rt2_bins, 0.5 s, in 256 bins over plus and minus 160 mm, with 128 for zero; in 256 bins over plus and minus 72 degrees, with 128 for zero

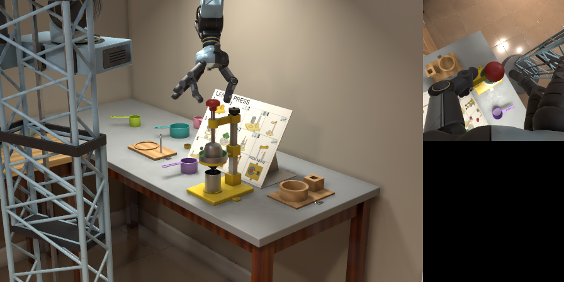R 338 -324 351, -48 -31 -82, -59 80 5, 67, tips 0 -46 176, 30 124 157, 0 44 178, -30 125 157. Base. Camera -1373 -1223 851, 84 44 -32, 47 -88 1

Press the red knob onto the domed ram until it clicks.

0 161 153 172 124 133 128 126 128 126 128 128 128 128 128 129 128 128 128 128 128 128 128
